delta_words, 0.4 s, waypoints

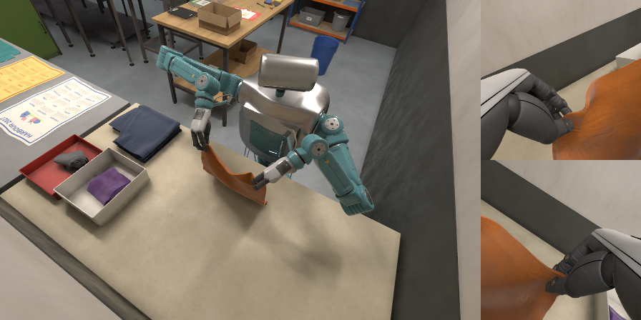R -85 625 539, 13 94 -32, -42 -24 -88, 0, tips 17 40 126, 23 52 126, 5 48 125. L 103 646 413, -46 88 10, 62 24 75, 1, tips 16 -42 123, 22 -58 125, 4 -57 125. Base. Camera 1684, 6 79 61, 100 -7 0

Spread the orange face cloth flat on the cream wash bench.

R left 16 down 21 near 24 tipnear 1 ccw 1 open 1t501528488i496481492m500492496 L left 15 down 19 near 24 tipaway 2 ccw 2 tipright 2 close 1t502481492i498515494m500507497 B500499500
